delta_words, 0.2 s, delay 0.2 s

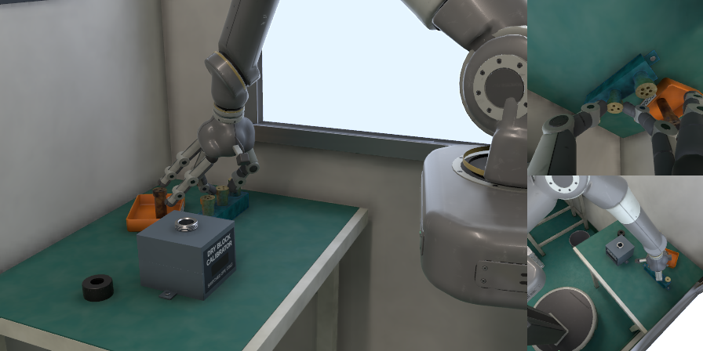R -94 449 1208, -12 94 33, -94 0 -34, 23, tips 0 -25 175, 30 116 165, 0 21 178, -30 117 163. Camera 1377, -1 33 94, 100 2 0

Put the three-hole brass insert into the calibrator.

R up 6 close 15t500527488i500489507m500459478r500487509
